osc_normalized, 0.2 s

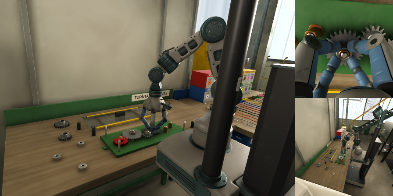R 346 58 46, 0 0 -100, 65 76 0, 23, tips 0 -20 156, 21 0 156, 0 21 155, -21 0 156. Base. Camera -291 566 443, 77 -56 -30, -57 -82 6

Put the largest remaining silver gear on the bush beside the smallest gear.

[0.000, 0.000, 0.006, 0.000, 0.000, 0.015, 0.88, 0.000, -0.100, 0.050, 0.175, 0.013, 0.094, -0.006, 0.157, 0.088, -0.169, 0.013, 0.094, 0.000, 0.000, 0.000]
